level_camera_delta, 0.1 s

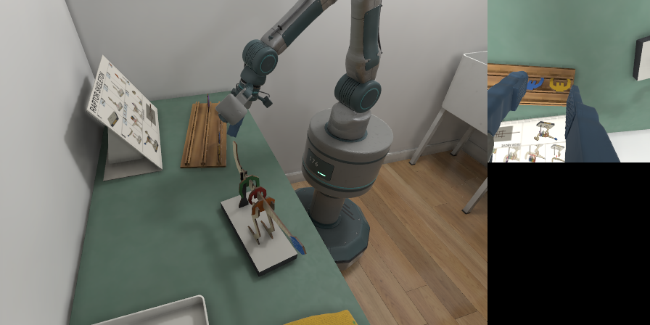R -35 514 731, -32 94 -7, -15 -12 -98, 60. Camera 649, 0 66 75, 100 0 0

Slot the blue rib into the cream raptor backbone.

R471517533501487501500
